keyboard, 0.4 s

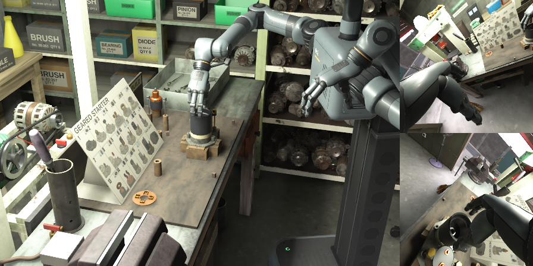R -1 849 1684, -1 100 0, -30 -1 -95, 82, tips 17 -3 124, 28 95 125, 6 96 125, -13 40 66. L 330 599 1193, 0 100 -1, 100 0 8, 96, tips 17 13 122, 29 -106 123, 6 -107 125, -18 -107 121. Base. Camera 1848, 0 49 87, 100 1 0

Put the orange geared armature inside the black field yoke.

R> a31 r10 w48 e2 x31 thumb 0 16 0 index -2 -17 0 middle 0 -17 0
